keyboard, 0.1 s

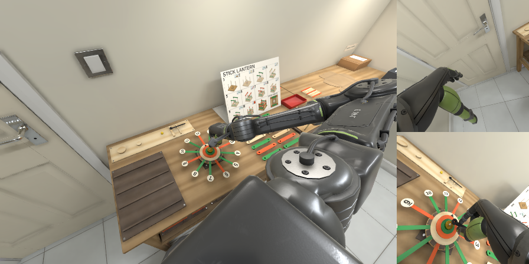R 72 525 408, -3 100 5, -48 -6 87, 0, tips 15 35 124, 16 55 125, 7 44 65, -10 42 57, -22 41 52. L -571 263 -174, 0 100 0, 66 0 -75, 96, tips 15 12 123, 21 -106 124, 4 -106 125, -13 -107 122, -28 -104 102. Base. Head -41 48. Camera 607, 0 74 67, 100 0 0

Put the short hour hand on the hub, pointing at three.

R> f1 w1
